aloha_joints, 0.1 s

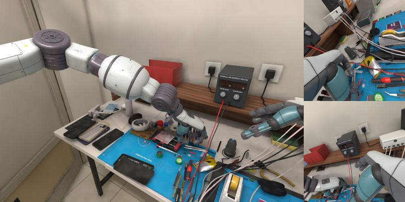R joints 116 86 -81 92 130 -50 17, 721 -505 274, 2 78 -62, 99 -10 -10, 119, tips 21 -14 152, 30 130 153, 6 130 154. L joints 132 -2 -117 77 -97 34 -144, 771 -314 66, 0 2 -100, -62 79 1, 7, tips 24 -39 133, 26 -78 135, 9 -54 92. Torso joints 343. Camera 241 -473 560, 74 49 -47, 54 -84 -2
[2.312, -0.028, -2.038, 1.342, -1.693, 0.599, -2.505, 0.06, 0.024, -0.039, 0.133, 0.026, -0.078, 0.135, 0.009, -0.054, 0.092, 2.032, 1.501, -1.421, 1.599, 2.275, -0.874, 0.302, 1.00, 0.021, -0.014, 0.152, 0.030, 0.130, 0.153, 0.006, 0.130, 0.154, 0.343]

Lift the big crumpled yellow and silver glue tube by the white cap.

[2.285, -0.037, -2.020, 1.319, -1.710, 0.614, -2.509, 0.06, 0.024, -0.039, 0.133, 0.026, -0.078, 0.135, 0.009, -0.054, 0.093, 2.028, 1.501, -1.424, 1.597, 2.278, -0.872, 0.298, 0.96, 0.021, -0.010, 0.153, 0.030, 0.121, 0.154, 0.006, 0.125, 0.154, 0.345]
